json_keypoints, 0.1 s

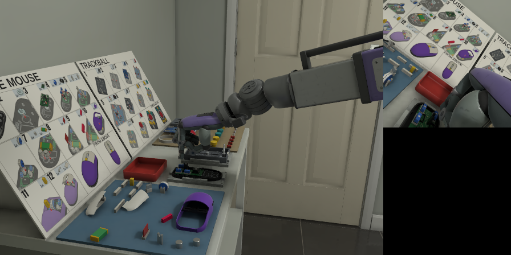R 765 24 50, 29 16 -94, 91 27 33, 0, tips 23 45 81, 18 50 119, 6 36 87, -9 31 78, -19 32 71. Base. Camera 338 726 371, 48 -83 -29, -87 -50 1
{"arm": {"points": [730.2, 4.0, 162.8, 756.0, 20.9, 46.4, 774.1, 26.3, 52.9], "thumb": [22.6, 44.7, 81.1], "index": [17.6, 50.4, 119.5], "middle": [6.4, 36.4, 87.0], "ring": [-8.9, 31.0, 78.2], "little": [-19.5, 32.2, 71.0]}, "base": [0.0, 0.0, 0.000]}

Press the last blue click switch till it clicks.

{"arm": {"points": [729.8, 4.9, 152.1, 755.9, 20.9, 35.6, 774.0, 26.4, 42.2], "thumb": [21.7, 44.9, 79.9], "index": [17.6, 49.5, 119.5], "middle": [6.4, 36.5, 87.0], "ring": [-8.6, 30.8, 78.0], "little": [-19.5, 31.9, 71.0]}, "base": [-0.2, 0.1, 0.000]}
